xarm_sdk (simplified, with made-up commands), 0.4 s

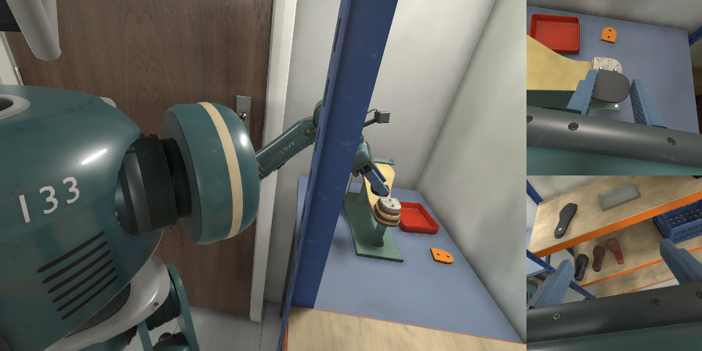R 301 -262 393, 61 66 -43, 72 -69 -5, 110. L 44 628 191, 50 52 -69, 72 -70 -1, 43. Base. Camera 347 116 496, -73 46 -50, 49 87 7
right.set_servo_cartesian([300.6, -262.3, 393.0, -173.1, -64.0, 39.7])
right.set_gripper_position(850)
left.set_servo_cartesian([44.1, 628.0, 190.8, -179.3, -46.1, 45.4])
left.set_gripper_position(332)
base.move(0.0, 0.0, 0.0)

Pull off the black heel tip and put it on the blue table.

right.set_servo_cartesian([300.5, -262.5, 393.1, -173.0, -64.0, 39.7])
left.set_servo_cartesian([5.4, 581.4, 116.9, -179.8, -45.0, 30.0])
left.set_gripper_position(255)
base.move(0.0, 0.1, 0.0)
